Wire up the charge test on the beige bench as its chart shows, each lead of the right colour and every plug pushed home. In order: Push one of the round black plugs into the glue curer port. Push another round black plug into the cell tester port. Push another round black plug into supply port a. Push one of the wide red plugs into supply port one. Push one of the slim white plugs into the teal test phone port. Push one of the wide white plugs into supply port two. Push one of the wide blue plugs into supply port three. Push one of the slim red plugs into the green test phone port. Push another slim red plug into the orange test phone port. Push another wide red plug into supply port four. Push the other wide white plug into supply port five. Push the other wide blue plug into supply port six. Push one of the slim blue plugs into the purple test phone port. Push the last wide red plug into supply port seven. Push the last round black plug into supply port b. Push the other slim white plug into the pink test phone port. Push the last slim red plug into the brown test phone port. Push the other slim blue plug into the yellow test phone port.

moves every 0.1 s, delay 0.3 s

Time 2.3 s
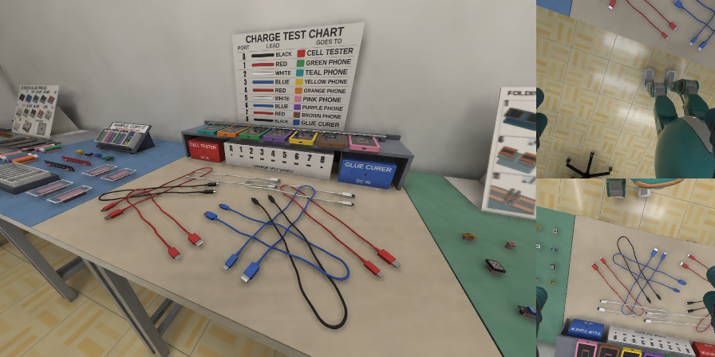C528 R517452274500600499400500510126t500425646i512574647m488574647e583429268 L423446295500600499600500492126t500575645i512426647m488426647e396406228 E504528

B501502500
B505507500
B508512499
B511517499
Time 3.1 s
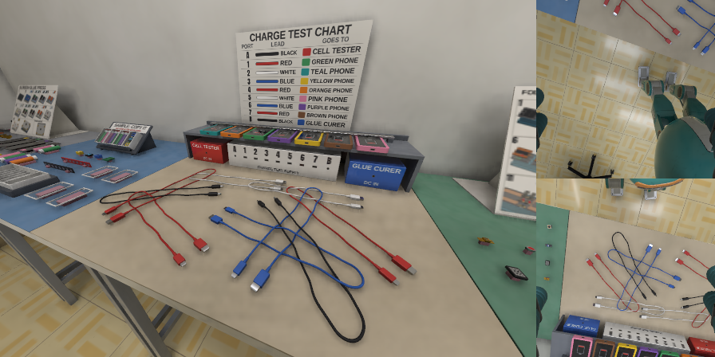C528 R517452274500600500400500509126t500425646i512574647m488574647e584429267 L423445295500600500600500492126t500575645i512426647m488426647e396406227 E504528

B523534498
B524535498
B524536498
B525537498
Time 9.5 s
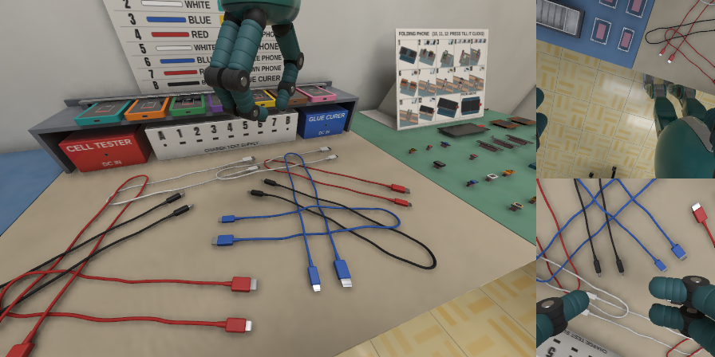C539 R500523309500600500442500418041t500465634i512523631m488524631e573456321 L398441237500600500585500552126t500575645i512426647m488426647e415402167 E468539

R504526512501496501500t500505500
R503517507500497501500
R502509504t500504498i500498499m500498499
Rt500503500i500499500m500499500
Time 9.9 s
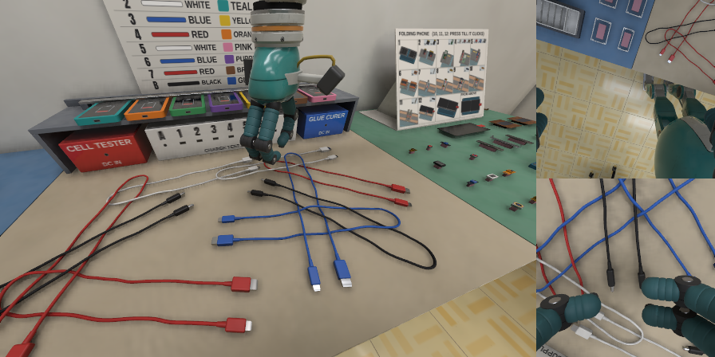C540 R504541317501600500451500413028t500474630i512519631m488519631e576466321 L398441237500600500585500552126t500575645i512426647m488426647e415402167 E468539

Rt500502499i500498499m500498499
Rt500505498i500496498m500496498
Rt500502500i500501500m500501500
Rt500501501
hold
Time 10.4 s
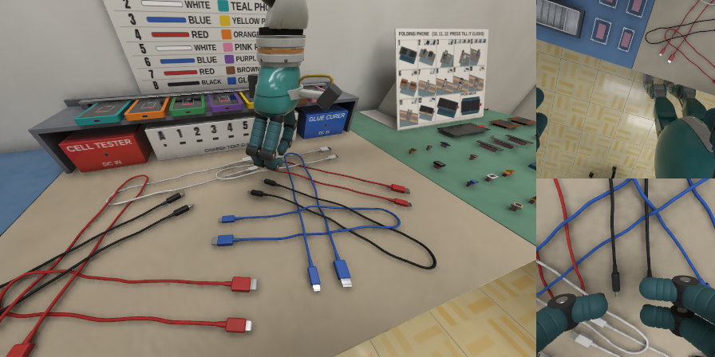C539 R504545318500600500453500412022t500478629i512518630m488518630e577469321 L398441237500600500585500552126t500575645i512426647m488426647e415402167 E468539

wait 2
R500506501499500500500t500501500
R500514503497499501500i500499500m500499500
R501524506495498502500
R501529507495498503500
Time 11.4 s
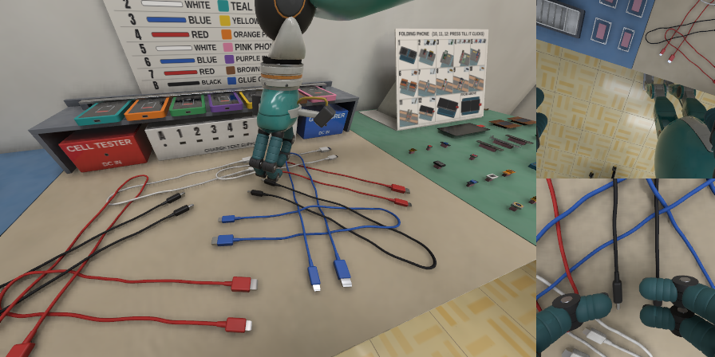C539 R504554320497600494455493411019t500481629i512518630m488518630e578474320 L398441237500600500585500552126t500575645i512426647m488426647e415402167 E468539

R502507503
R503502506
R505501509t500499501
R505501509
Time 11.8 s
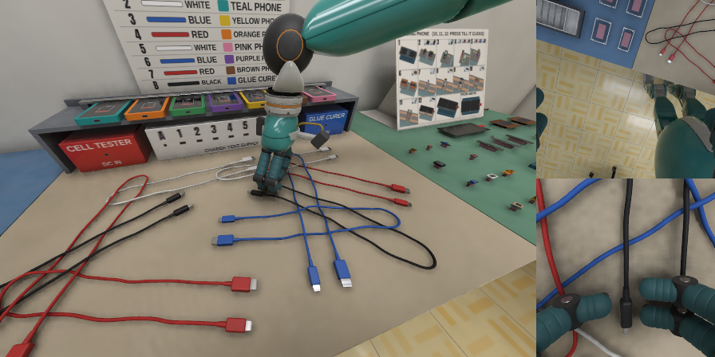C539 R505563322495599489457488411019t500481629i512518630m488518630e578479319 L398441237500600500585500552126t500575645i512426647m488426647e415402167 E468539

Rt500498501
R500500501501500499500
R497500498506500497500t500497501e491495503
R494499497510500495500
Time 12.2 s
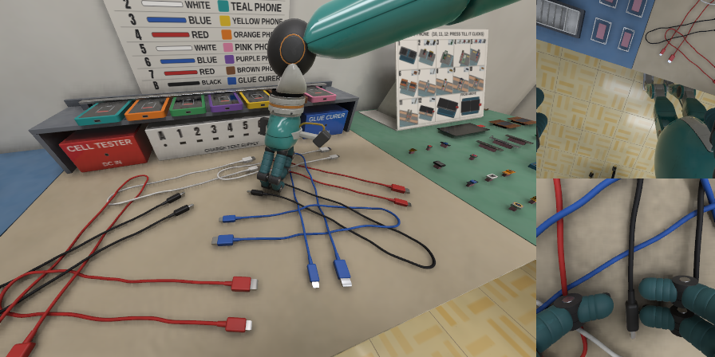C539 R506564325495599489457488411018t500482629i512518630m488518630e579479319 L398441237500600500585500552126t500575645i512426647m488426647e415402167 E468539

R495498497508500496500
hold
Rt500501500
hold
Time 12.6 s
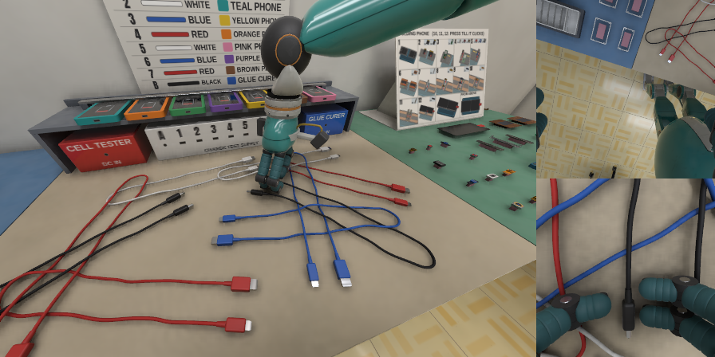C539 R506563324498600495456495410020t500481630i512518630m488518630e576478320 L398441237500600500585500552126t500575645i512426647m488426647e415402167 E468539

hold
hold
hold
hold
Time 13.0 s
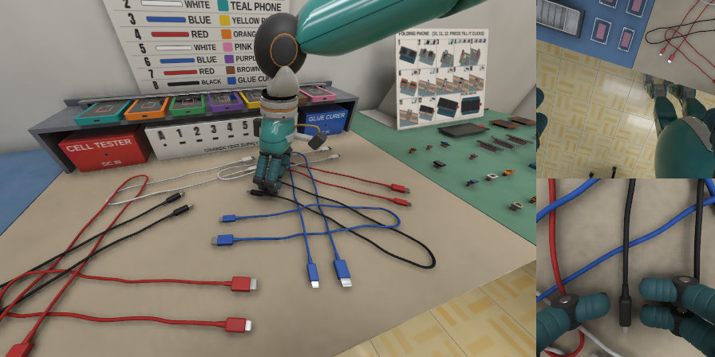C539 R505563324501600500456501410020t500480630i512518630m488518630e575478320 L398441237500600500585500552126t500575645i512426647m488426647e415402167 E468539

hold
R499503500
R499505500
R500505500500501501500
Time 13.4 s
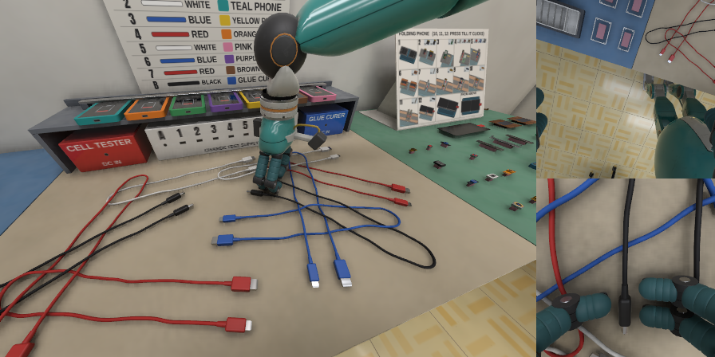C539 R505563324500600500456500410020t500481630i512518630m488518630e575478320 L398441237500600500585500552126t500575645i512426647m488426647e415402167 E468539

R500505500
R500505500i500501501m500501501
hold
R500505500
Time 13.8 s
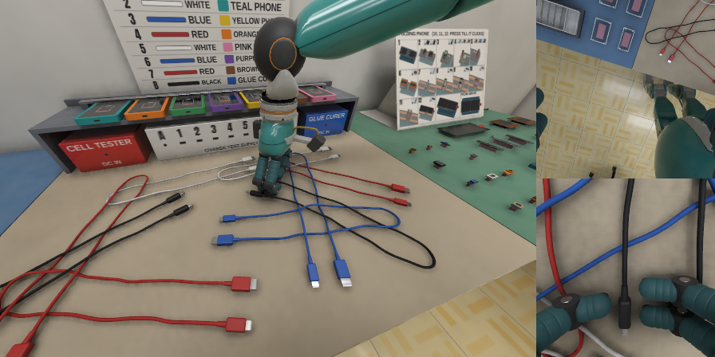C539 R505564324500600500456500410019t500481629i512518630m488518630e575478320 L398441237500600500585500552126t500575645i512426647m488426647e415402167 E468539

hold
Rt500503501i500497501m500497501
R500503500t500504501i500496501m500496501
R500502500
R500501501t500499500i500500501m500500501
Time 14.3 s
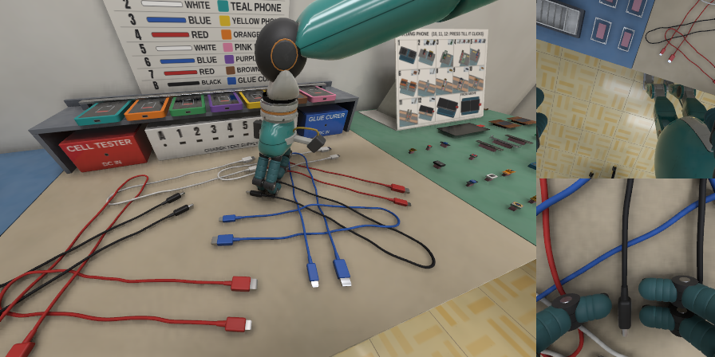C539 R505564324499600500455500410019t500481629i512517630m488517630e575478321 L398441237500600500585500552126t500575645i512426647m488426647e415402167 E468539

Rt500505497i500496498m500496498
Rt500510493i500491495m500491495
Rt500514491i500488493m500488493
Rt500513493i500489494m500489494
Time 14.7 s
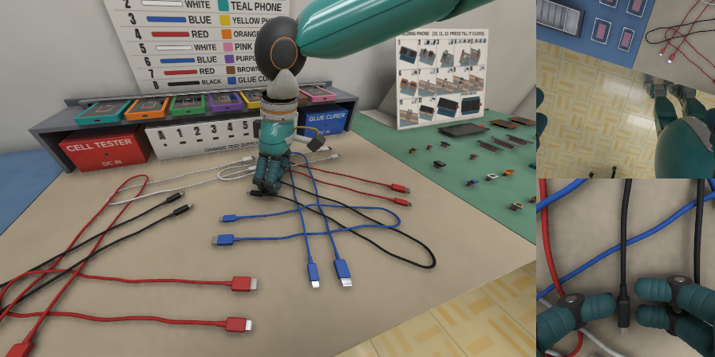C539 R505564324500600500456500410014t500484629i512515630m488515631e575478320 L398441237500600500585500552126t500575645i512426647m488426647e415402167 E468539

Ri500491496m500489495
Ri500491496
Rt500513493i500490496m500487494
R500497500t500513492
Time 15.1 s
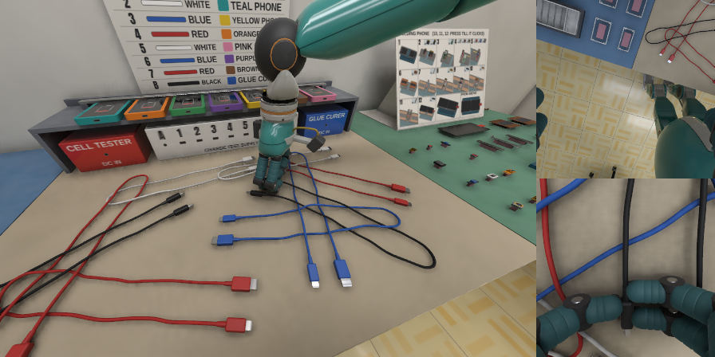C539 R505564324500600500455500410004t500489627i512509627m488511629e575478320 L398441237500600500585500552126t500575645i512426647m488426647e415402167 E468539

R500492500i500489495m500486493
R500486500
R500482500t500514491
R500481500
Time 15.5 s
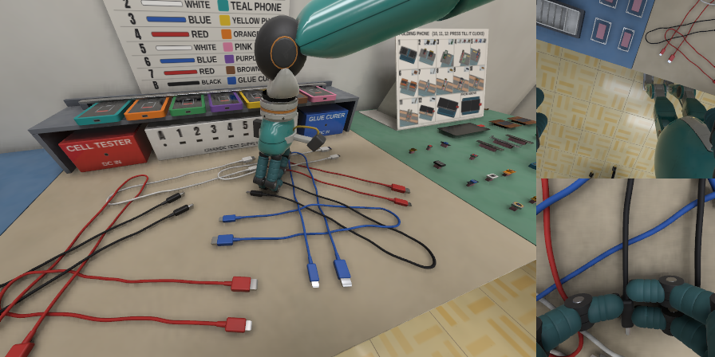C539 R505563324500600500455500410003t500490628i512509629m488511630e575478320 L398441237500600500585500552126t500575645i512426647m488426647e415402167 E468539

R500482500
R500486500
R501490500
R500495500
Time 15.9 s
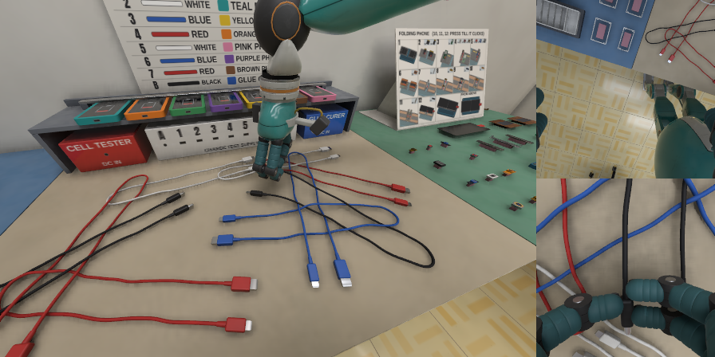C539 R505555324499600500455500410003t500490628i512508629m488511630e576474321 L398441237500600500585500552126t500575645i512426647m488426647e415402167 E468539

R500498500499500500500
hold
hold
R507501504500503500500
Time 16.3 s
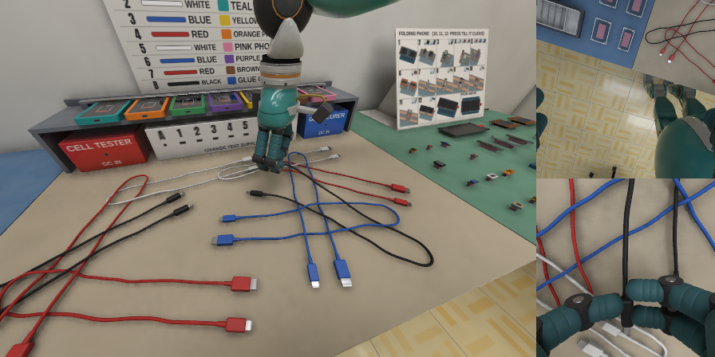C539 R505552324499600500455500410003t500490628i512508629m488511630e577472321 L398441237500600500585500552126t500575645i512426647m488426647e415402167 E468539

R516500510500507500500
R527500516501513500500
R536499522501518500500
R544500526500521500500
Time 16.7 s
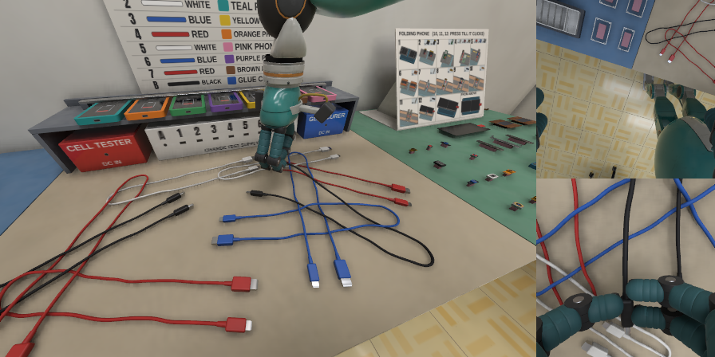C539 R507552325500600500453499412003t500490628i512508629m488511630e578472321 L398441237500600500585500552126t500575645i512426647m488426647e415402167 E468539

R549500529500523500500e535486487
R551499531501525500500
R550498531501525500500
R546500527501523500500
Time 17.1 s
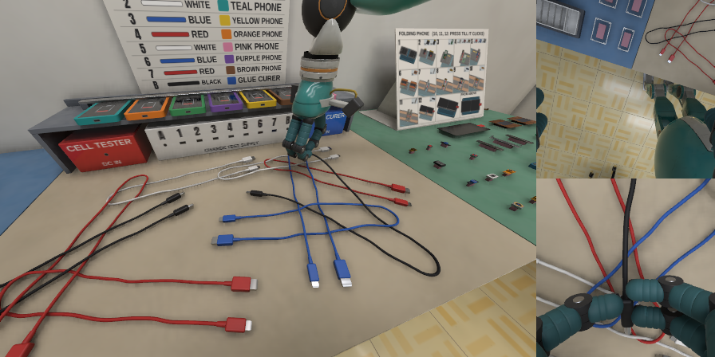C539 R524552335499600500430500428003t500490628i512508629m488511630e591469317 L398441237500600500585500552126t500575645i512426647m488426647e415402167 E468539

R539500525501519500500
R530501525500515500500
R520503525500511500500
R507505527501507500500
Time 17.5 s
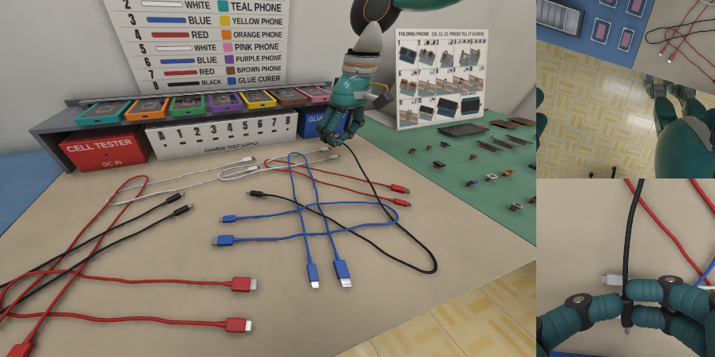C539 R545551348500600502410500457003t500490628i512508629m488511630e603464311 L398441237500600500585500552126t500575645i512426647m488426647e415402167 E468539

R498507528
R495506523
R495504516500500500500
R497502508
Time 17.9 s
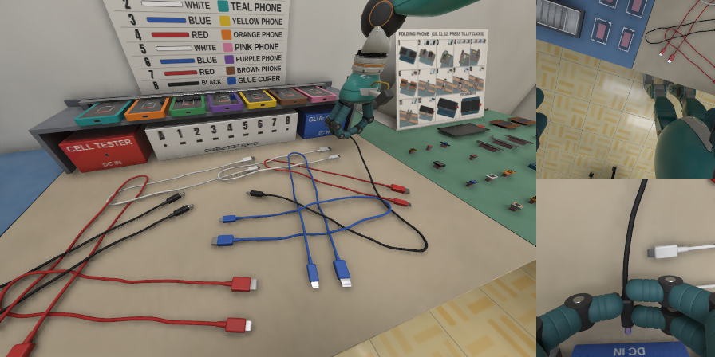C539 R552553359500600502404500471003t500490628i512508629m488511630e604465310 L398441237500600500585500552126t500575645i512426647m488426647e415402167 E468539

R499501503
hold
hold
R498501505
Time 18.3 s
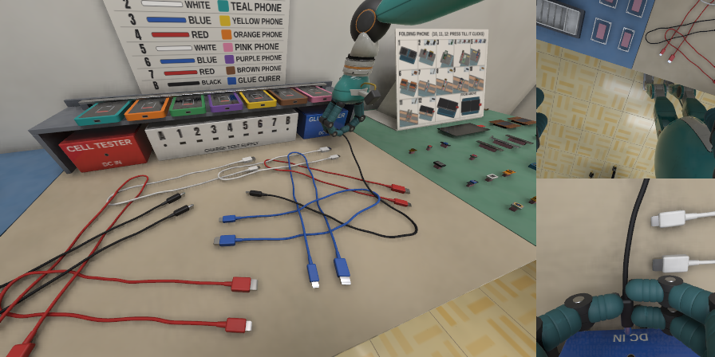C539 R550555365500600502404500471003t500490628i512508629m488511630e599469313 L398441237500600500585500552126t500575645i512426647m488426647e415402167 E468539

R496501510e490501505
R495501512
R496501511
hold
R499500502500500500500
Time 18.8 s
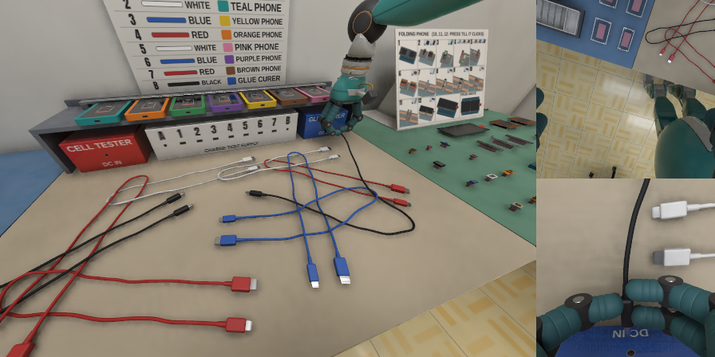C539 R549555367500600502404500471003t500490628i512508629m488511630e597469314 L398441237500600500585500552126t500575645i512426647m488426647e415402167 E468539

R500500500
hold
hold
R500500503499499500500
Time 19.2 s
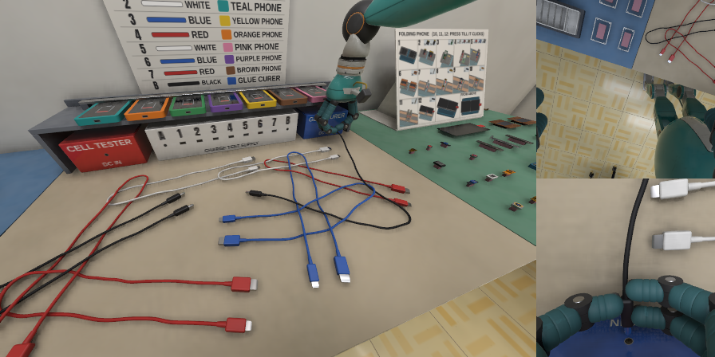C539 R548555370500600502404500471003t500490628i512508629m488511630e594470315 L398441237500600500585500552126t500575645i512426647m488426647e415402167 E468539

R499500505
R498500505
R498501504
R499502504
R499502504
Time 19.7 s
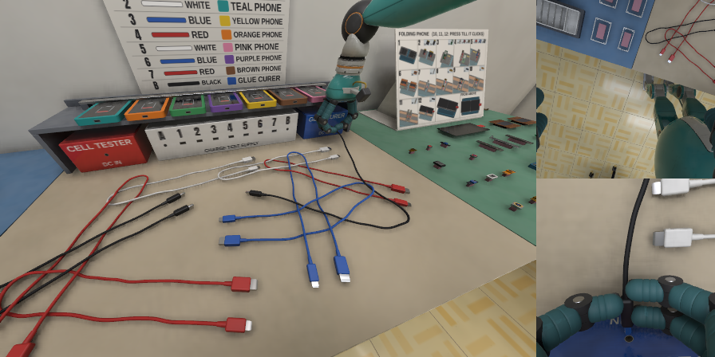C539 R548555371500600501405500470003t500490628i512508629m488511630e593471316 L398441237500600500585500552126t500575645i512426647m488426647e415402167 E468539

R499501503
R499500503t500515490i500488494m500485492
R499500504
R498500505
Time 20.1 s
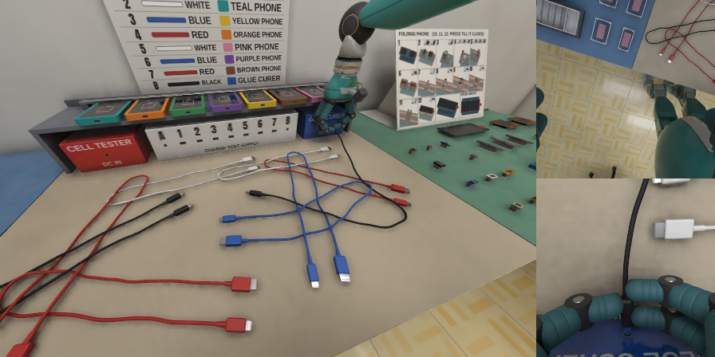C539 R547556373500600501405500470003t500490628i512508629m488511630e591472317 L398441237500600500585500552126t500575645i512426647m488426647e415402167 E468539

R498500506
R498500507
R498500508
R497500509
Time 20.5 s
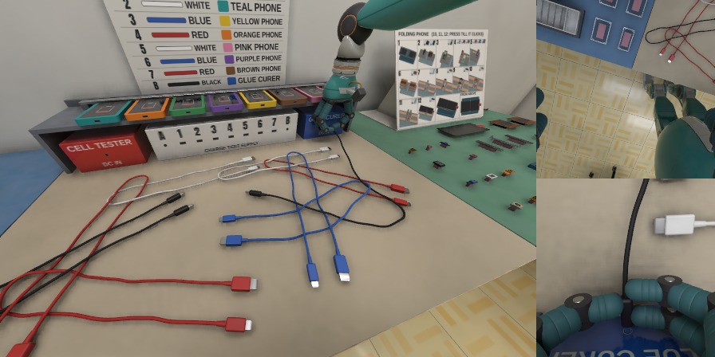C539 R547556374500600501405500470003t500489628i512508630m488511631e590472317 L398441237500600500585500552126t500575645i512426647m488426647e415402167 E468539

R497500508
R497499508
hold
hold
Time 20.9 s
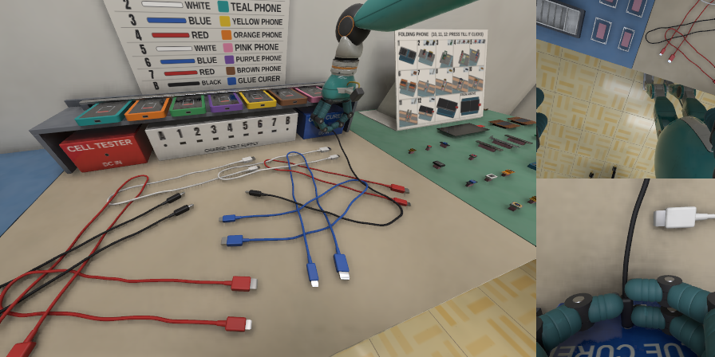C539 R547556375500600501405500470003t500489629i512508630m488511631e589473318 L398441237500600500585500552126t500575645i512426647m488426647e415402167 E468539

R499500504500500501500
R500501501499500500500t500511493i500493495m500489494
R500501500t500502498i500501499m500497498
R500500500t500496501i500506501m500503500
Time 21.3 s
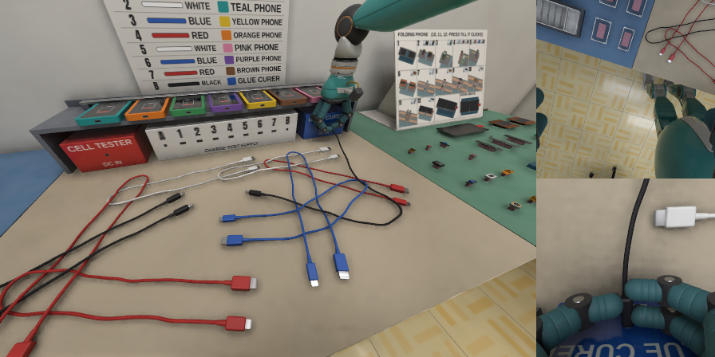C539 R547556376500600501405500470003t500489629i512508630m488511631e588473318 L398441237500600500585500552126t500575645i512426647m488426647e415402167 E468539

R500495499t500494501i500507501m500504500
R501488496i500507502m500504500
R504485487t500494501i500507501m500506500
R505486478500499500500t500496500i500504500m500504500
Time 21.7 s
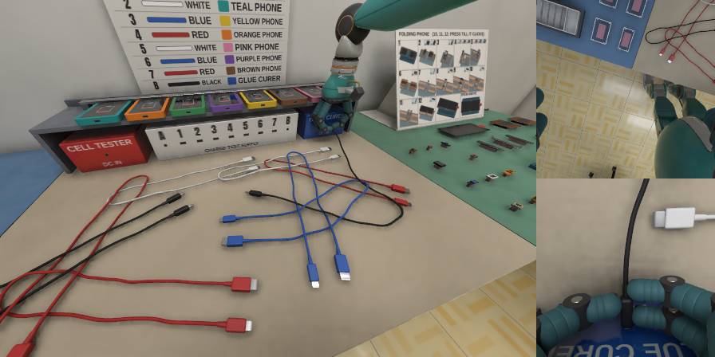C539 R547556375500600500405500470005t500488629i512509629m488512630e589473317 L398441237500600500585500552126t500575645i512426647m488426647e415402167 E468539

R500489473500496500500
R491493471500492500500
R479497469499487500500e503492499
R469499467499482500500
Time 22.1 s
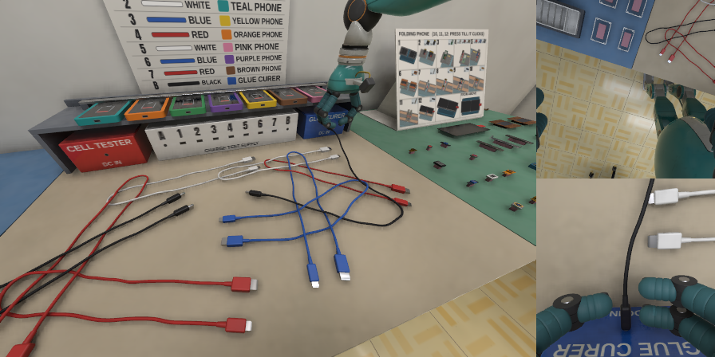C539 R548550368500600500405500469019t500481630i512518631m488518631e595469315 L398441237500600500585500552126t500575645i512426647m488426647e415402167 E468539

R462499464500479500500
R459500462500478500500
R458501461499477500500
R458502461499477500500
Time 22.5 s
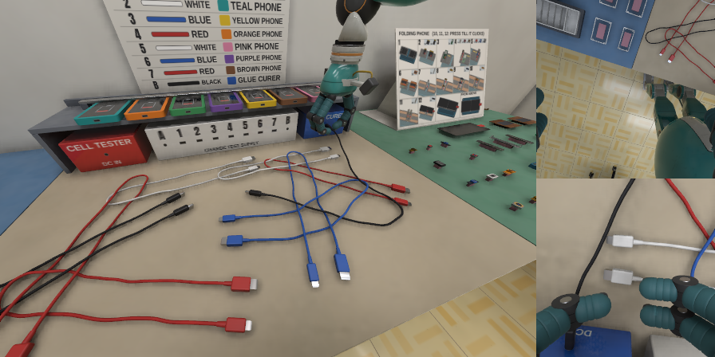C540 R538548354500600500414500449020t500481629i512518630m488518631e597465314 L398441237500600500585500552126t500575645i512426647m488426647e415402167 E468539

R459503461500477501500e474506508
R459503461500477501500e471506508
R460503463499478500500e468508508
R463504464499480500500e466509507
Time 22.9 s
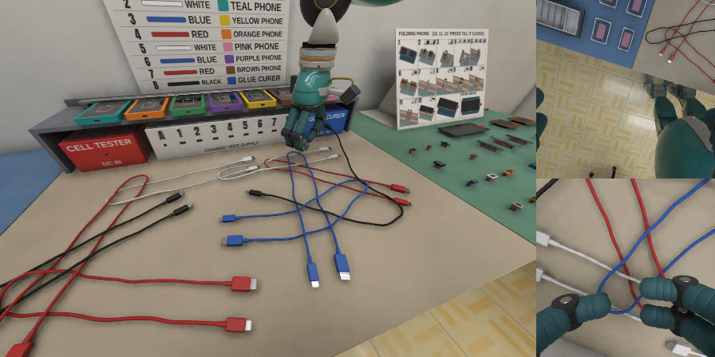C539 R519549337500600500437500422020t500481629i512518630m488518631e590468318 L398441237500600500585500552126t500575645i512426647m488426647e415402167 E468539

R468503470500482500500
R474501476500486500500
R481502482499490500500
R487501488500493501500
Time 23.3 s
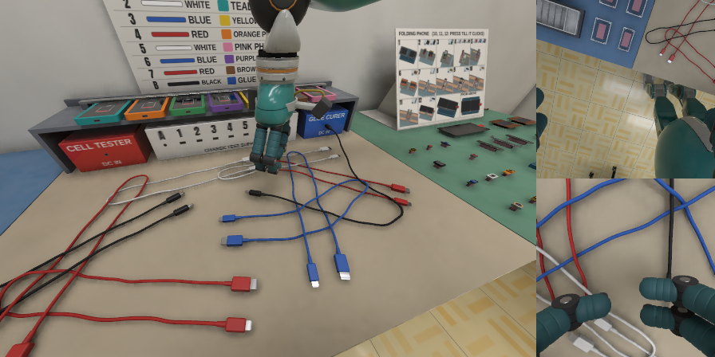C540 R502550322500600500465500406020t500481629i512518630m488518631e576471321 L398441237500600500585500552126t500575645i512426647m488426647e415402167 E468539

hold
R499500498500499500500
R500500500
hold
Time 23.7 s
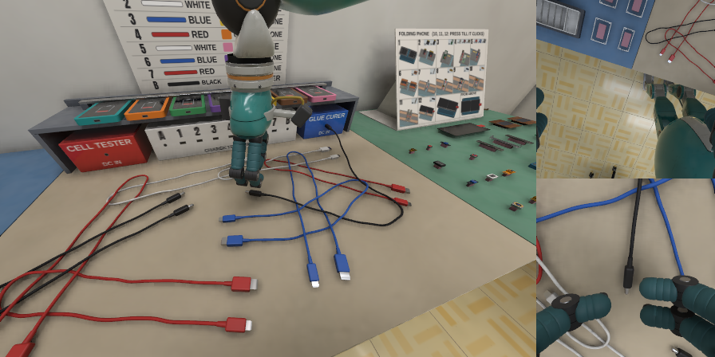C539 R494551315500600500478500402020t500481629i512518630m488518631e567473322 L398441237500600500585500552126t500575645i512426647m488426647e415402167 E468539

R500501500
R502508499500502500500
R504516498500505500500
R505524497500507500500
R505528497500507500500
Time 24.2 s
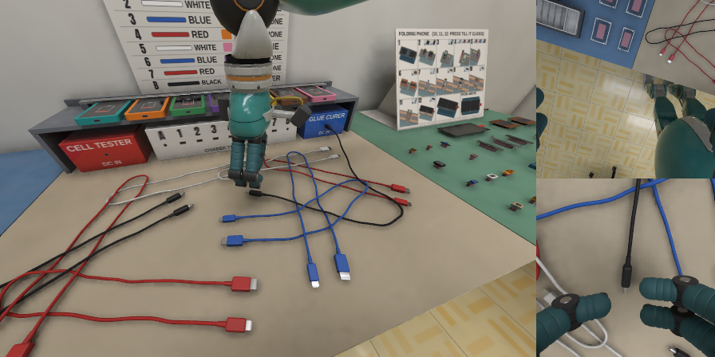C539 R494551315500600500478500402020t500481629i512518630m488518631e567473322 L398441237500600500585500552126t500575645i512426647m488426647e415402167 E468539

R503524499500504500500
R501516500
R500508499
hold
